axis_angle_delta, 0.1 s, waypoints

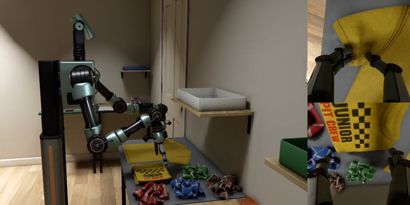R 465 -268 875, 17 1 -98, -1 100 1, 126, tips 0 -75 146, 12 74 147, -12 74 147. L 601 308 778, 0 0 -100, 30 -95 0, 28, tips 0 23 145, 12 -22 146, -12 -22 146. Base. Camera 141 -1585 1413, 20 96 -18, 98 -21 1

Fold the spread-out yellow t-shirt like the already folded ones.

right position: 0.0 0.1 0.0
left position: 0.0 -0.2 -0.3; rotation: -0.92 0.39 -0.08 0.3; gripper: 2.1; thumb: 0.0 -0.4 0.0; index: 0.0 0.4 0.0; middle: 0.0 0.4 0.0
base: 0.0 -0.1 0.0
